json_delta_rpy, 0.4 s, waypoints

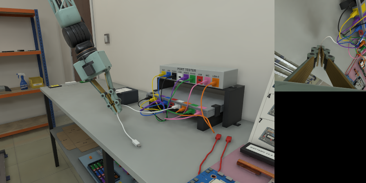R 635 -248 80, 29 -33 -90, 61 -66 44, 2. Camera 268 -917 343, 56 79 -25, 81 -59 -4

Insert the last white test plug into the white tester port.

{"arm": {"position": {"x": -2.4, "y": 7.7, "z": -33.0}, "rotation": {"roll": -1.6, "pitch": -1.6, "yaw": 3.0}, "grip": 0.00}}
